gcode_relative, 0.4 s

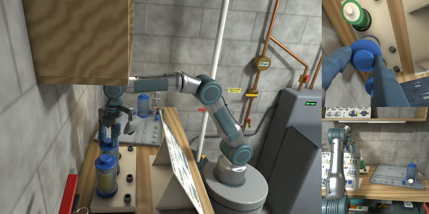R 495 396 195, 1 0 -100, -99 11 -1, 53. Base. Camera 51 1014 720, 34 -84 -42, -91 -40 7

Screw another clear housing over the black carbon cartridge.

G91 G1 X7.7 Y-20.4 Z0.3 A-0.5 B0.3 C48.9 S52.7
